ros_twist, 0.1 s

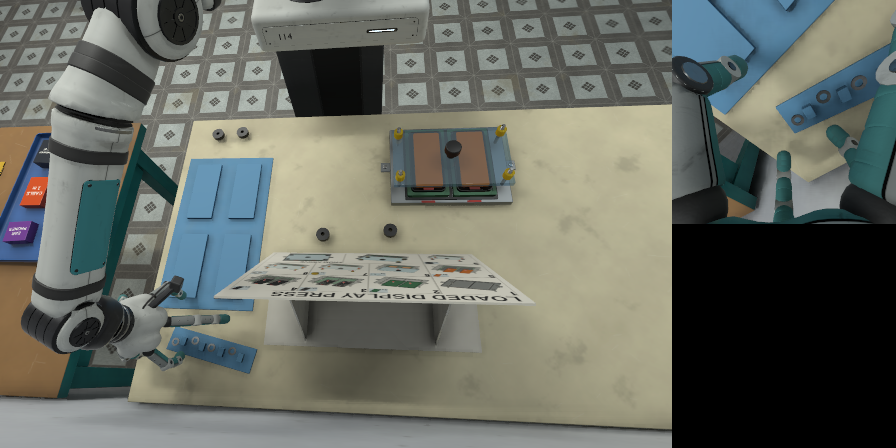R 683 -290 38, -8 2 -100, 98 -16 -8, 104, tips 0 -64 147, 113 -37 129, 33 46 147, -35 48 147, -112 -36 130. Base. Camera 760 110 739, -39 -10 -92, -3 99 -10

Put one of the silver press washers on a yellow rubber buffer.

twist: {linear: {x: 0.031, y: -0.001, z: -0.016}, angular: {x: -0.04, y: -0.09, z: -0.10}}
gripper: {position: 0.086}
thumb: {thumb_x: 0.000, thumb_y: 0.023, thumb_z: 0.000}
index: {index_x: 0.000, index_y: 0.000, index_z: 0.000}
middle: {middle_x: -0.019, middle_y: -0.026, middle_z: 0.000}
ring: {ring_x: 0.018, ring_y: -0.025, ring_z: 0.000}
little: {little_x: 0.000, little_y: 0.000, little_z: 0.000}
cmd_vel: {linear: {x: 0.000, y: 0.000}, angular: {z: 0.00}}
